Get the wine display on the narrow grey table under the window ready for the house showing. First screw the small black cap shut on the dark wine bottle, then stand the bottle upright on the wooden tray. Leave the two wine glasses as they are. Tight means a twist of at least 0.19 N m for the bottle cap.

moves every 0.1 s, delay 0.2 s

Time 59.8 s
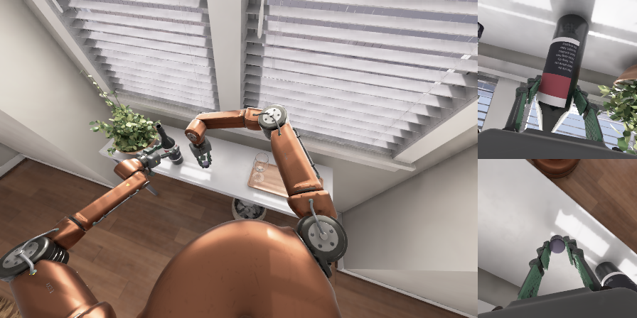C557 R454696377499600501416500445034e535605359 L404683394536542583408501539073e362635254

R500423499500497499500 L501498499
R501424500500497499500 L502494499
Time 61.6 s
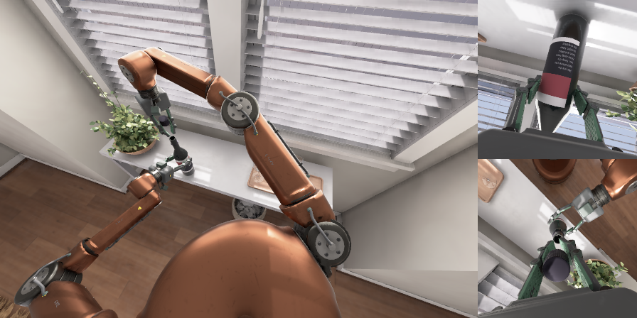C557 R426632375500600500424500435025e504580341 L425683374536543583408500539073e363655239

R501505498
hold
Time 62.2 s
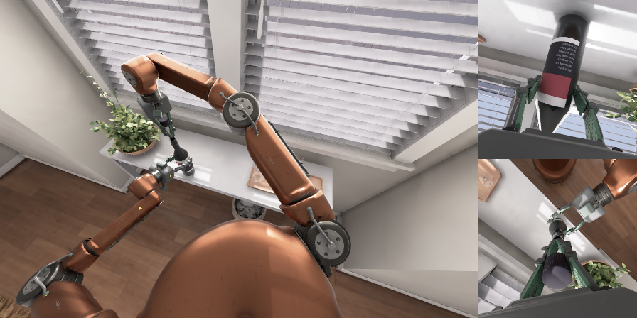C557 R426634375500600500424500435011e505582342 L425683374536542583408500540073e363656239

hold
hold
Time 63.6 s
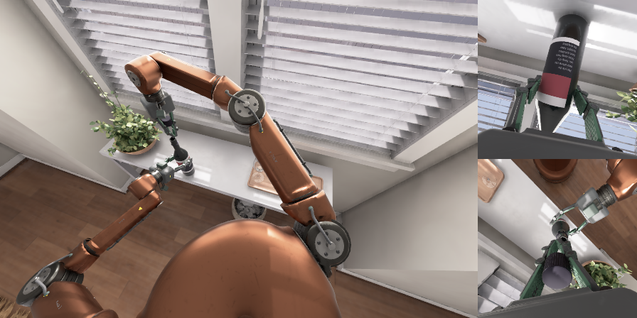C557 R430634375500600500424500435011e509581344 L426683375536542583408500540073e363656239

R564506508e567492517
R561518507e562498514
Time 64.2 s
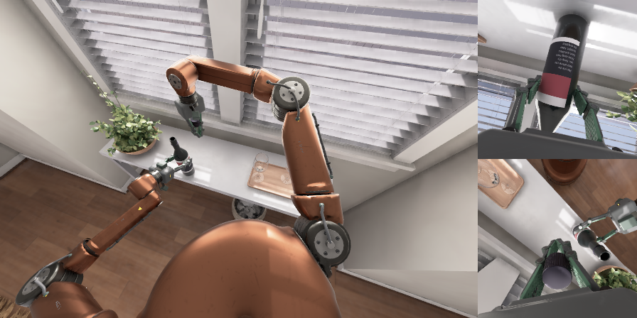C557 R458640379499600500424500435011e539577353 L425683374536542583408500540073e363656239

R512564501
R507565500
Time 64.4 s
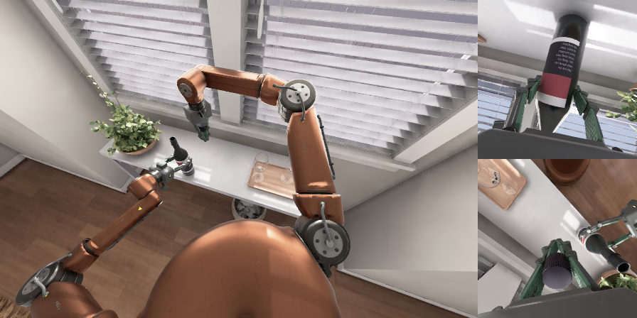C557 R463649380500600500424500435011e545580354 L425683374536542583408500540073e363656239

R504565500e500527508
R503565499
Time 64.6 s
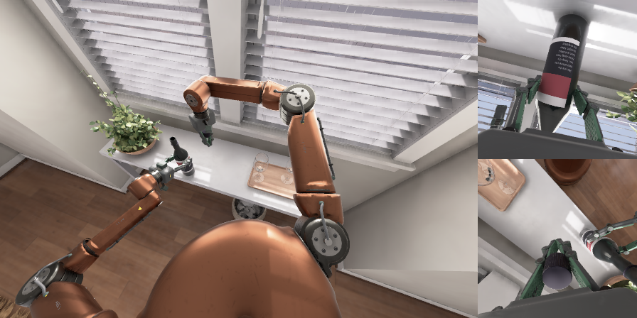C557 R465659380500600500424500435011e548584356 L425683374536542583408500540073e363656239

R502565499
R503566499
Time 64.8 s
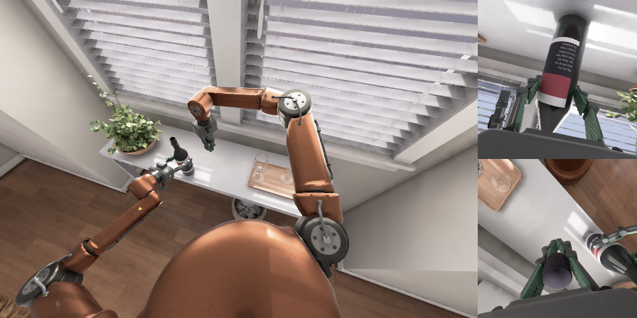C557 R465670380500600499424500435011e548589358 L425683374536542583408500539073e363656239

R503565500
R502559500
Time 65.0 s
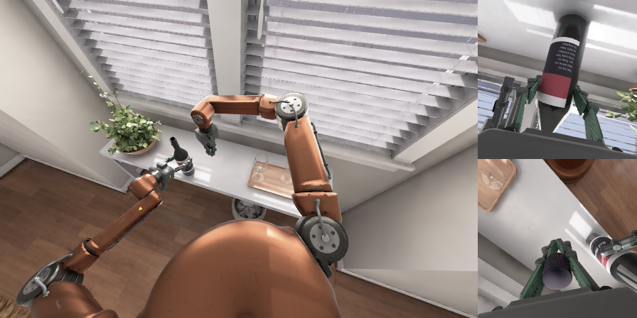C557 R465681380500600499424500435011e547594359 L425683375536542583408500539073e363656239

R502552500
R501542499
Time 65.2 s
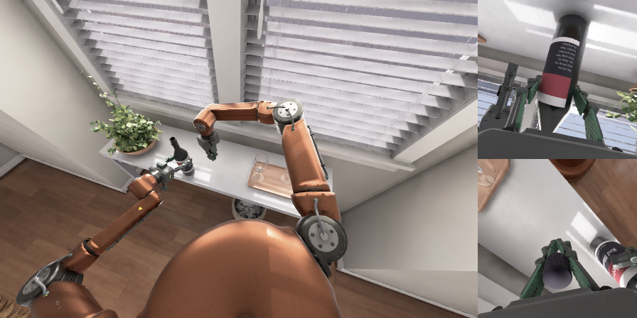C557 R466692380500600499424500435011e547600360 L425683374536542583408500539073e363656239

R501535499
R501528499e494513501
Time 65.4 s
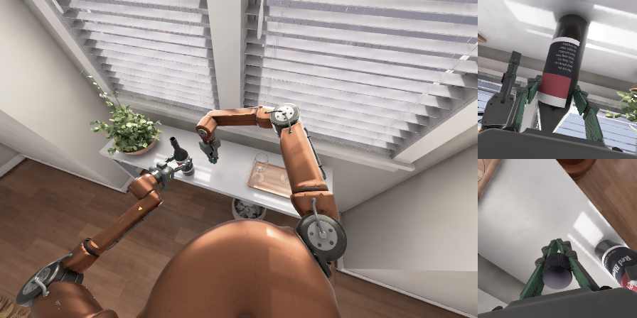C557 R466702380500600499424500435011e545607361 L425683374536542583408500539073e363656239

R500523500
R500516500
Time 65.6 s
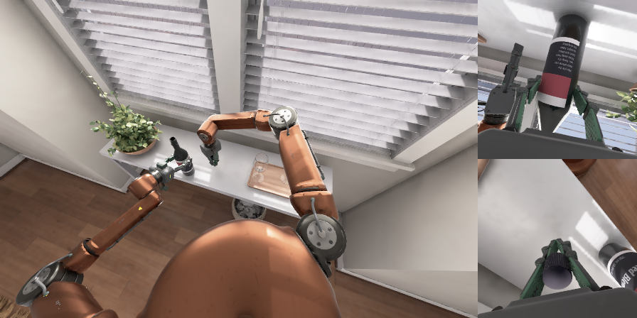C557 R466706380500600499424500435011e545608361 L425683374536542583408500539073e363656239

R500509500
hold
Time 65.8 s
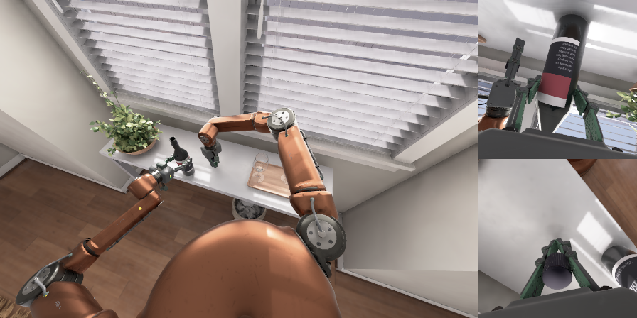C557 R466709380500600499424500435011e544610361 L425683374536542583408500539073e363656239

R501501499501500500527
hold
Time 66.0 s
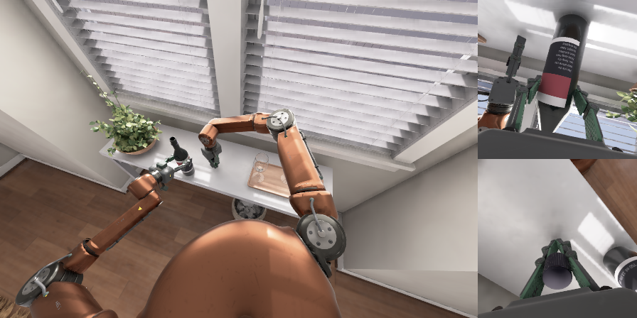C557 R466711380500600499424500435011e544611361 L425683374536542583408500539073e363656239

hold
hold
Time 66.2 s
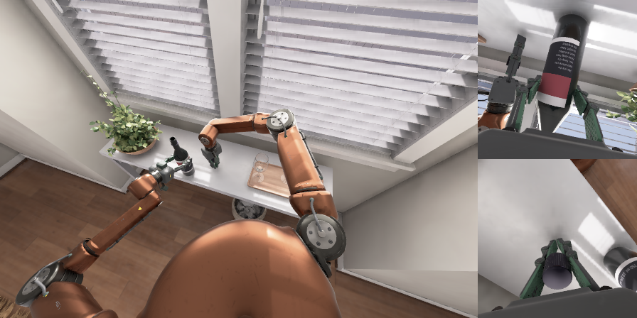C557 R466711380500600500424500435016e544611361 L425683374536542583408500539073e363656239

hold
R500500500
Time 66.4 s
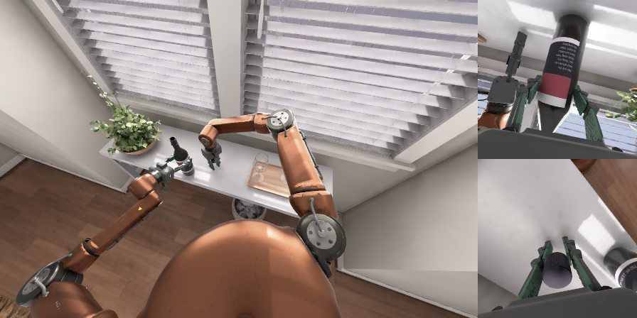C557 R466711380500600500424500435033e544611361 L425683374536542583408500539073e363656239

hold
hold
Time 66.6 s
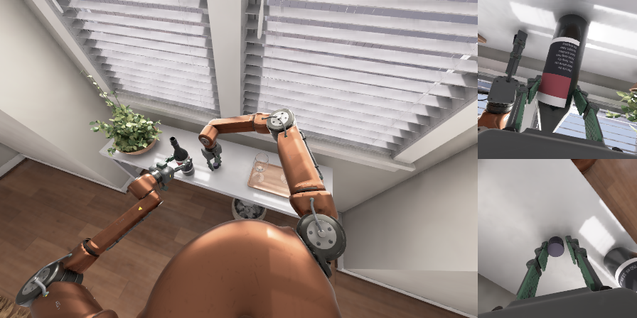C557 R466711380500600500424500435042e544611361 L425683374536542583408500539073e363656239

hold
R500499500500500500511
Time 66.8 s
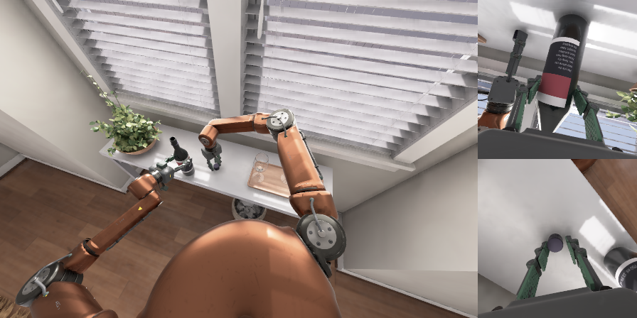C557 R466711380500600500424500435042e544611361 L425683374536542583408500539073e363656239

hold
hold
hold
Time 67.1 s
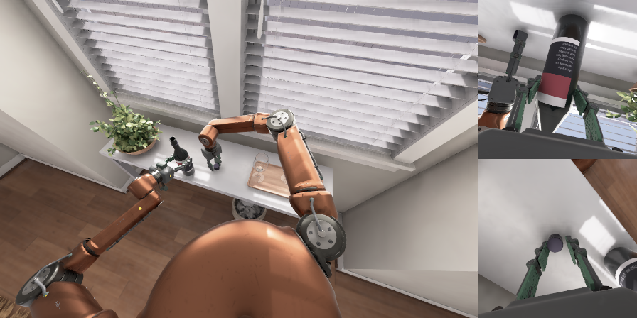C557 R466711380500600500424500435044e544611361 L425683374536542583408500539073e363656239

hold
hold
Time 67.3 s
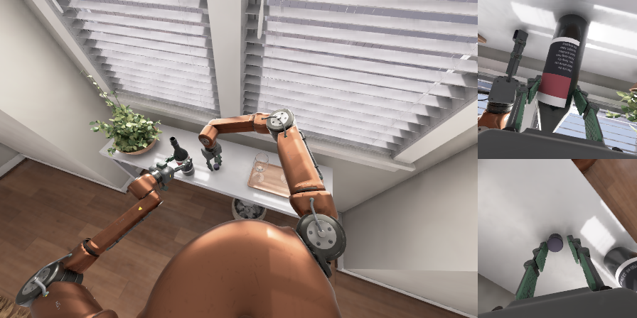C557 R466711380500600500424500435053e544611361 L425683374536542583408500539073e363656239

R503499498
R504499497
R505499497
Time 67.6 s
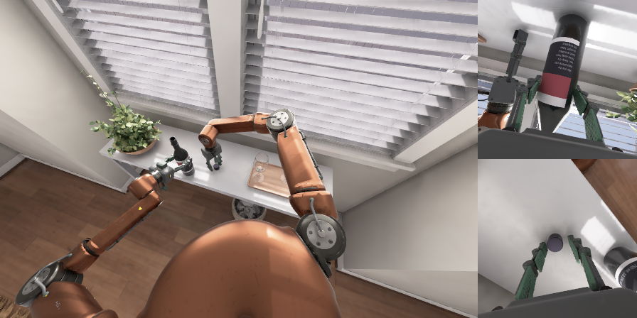C557 R466711380500600500424500435053e544611361 L425683374536542583408500539073e363656239

R504499498
hold
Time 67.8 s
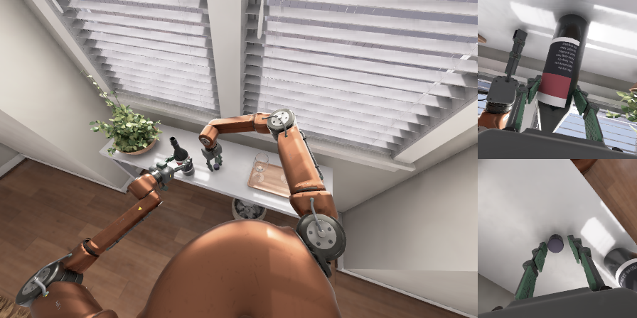C557 R467711380500600500424500435053e544611361 L425683374536542583408500539073e363656239

hold
hold
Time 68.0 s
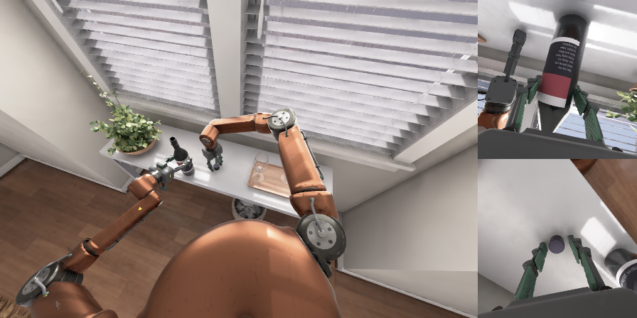C557 R467711379500600500424500435053e545610361 L425683374536542583408500539073e363656239

R501499499500500500460
R501499499500500500460
R501499500500500500460
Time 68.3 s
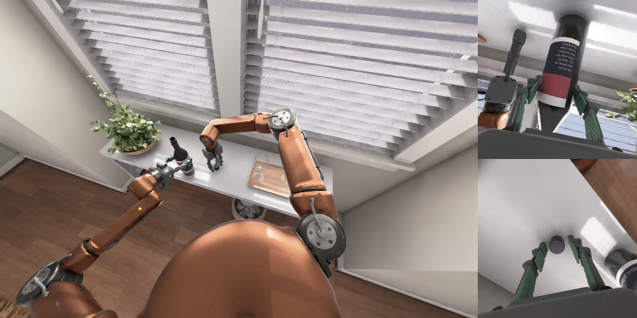C557 R467711379500600500424500435053e545610361 L425683374536542583408500539073e363656239

R500500500500500500460
R500500500500500500460
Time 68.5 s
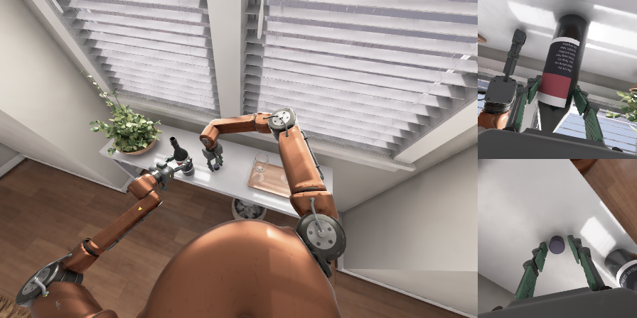C557 R468711379500600500424500435050e545610361 L425683374536542583408500539073e363656239

R500500499500500500466
hold
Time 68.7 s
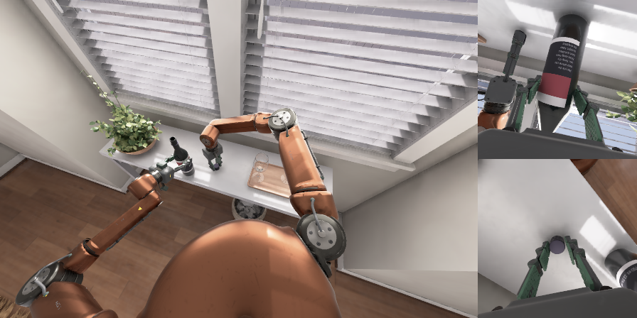C557 R468711379500600500424500435034e545610361 L425683374536542583408500539073e363656239

hold
hold
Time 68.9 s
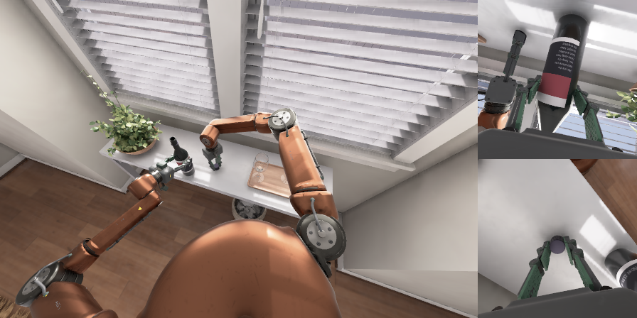C557 R468711379500600500424500435033e545610361 L425683374536542583408500539073e363656239

hold
R499488499
R498474499
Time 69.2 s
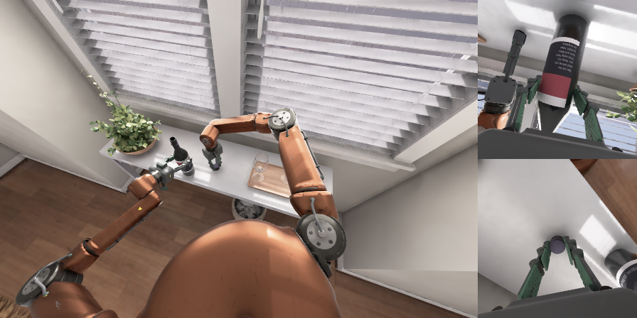C557 R468711379500600500424500435033e545610361 L425683374536542583408500539073e363656239

R496455500
R496441500
